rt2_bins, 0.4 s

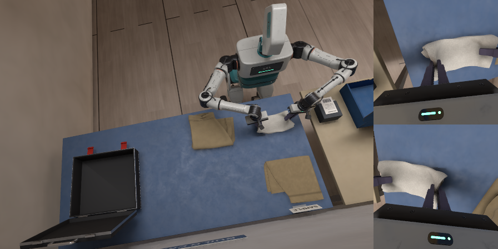R 455 -103 50, 0 26 -97, 1 -97 -26, 11. L 446 90 50, 1 -26 -97, 1 -97 26, 11. Base. Camera 971 -492 1556, -38 -5 -92, 15 98 -12

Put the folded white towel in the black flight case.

0 131 128 169 128 128 128 244 136 127 169 128 128 128 243 128 128 128
